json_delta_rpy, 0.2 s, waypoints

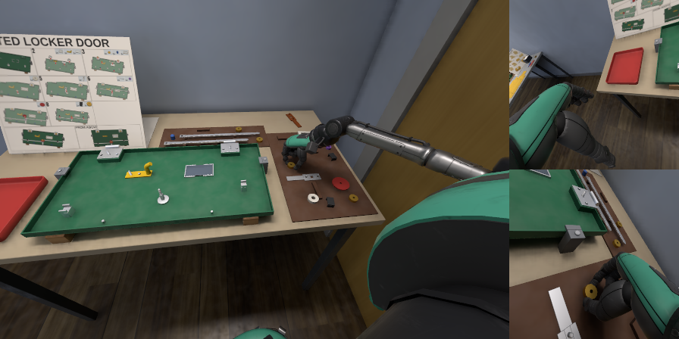R 498 -431 15, 1 0 -100, 95 31 1, 11, tips 15 27 124, 16 62 125, 7 44 65, -10 40 58, -21 40 53. L 399 399 260, 1 -1 -100, -94 -34 -1, 96, tips 15 12 123, 21 -106 124, 4 -106 125, -13 -107 122, -28 -104 102. Base. Head -30 40. Camera 118 -42 497, 60 -38 -70, -49 -87 5

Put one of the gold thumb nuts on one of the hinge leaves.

{"right": {"position": {"x": 0.1, "y": 0.0, "z": 4.2}, "rotation": {"roll": 0.0, "pitch": 0.1, "yaw": 0.0}, "grip": 0.00, "thumb": {"thumb_x": 1.8, "thumb_y": 11.5, "thumb_z": -2.9}, "index": {"index_x": 1.4, "index_y": -10.3, "index_z": -3.1}, "middle": {"middle_x": -0.1, "middle_y": 0.0, "middle_z": -0.7}, "ring": {"ring_x": -0.6, "ring_y": 0.6, "ring_z": -0.4}, "little": {"little_x": 0.3, "little_y": 0.3, "little_z": -0.4}}, "left": {"position": {"x": 0.4, "y": -0.2, "z": 0.0}}, "base": {"forward": -0.1, "left": 0.0, "turn_left": 0.0}, "head": {"pan": 0.1, "tilt": -0.1}}
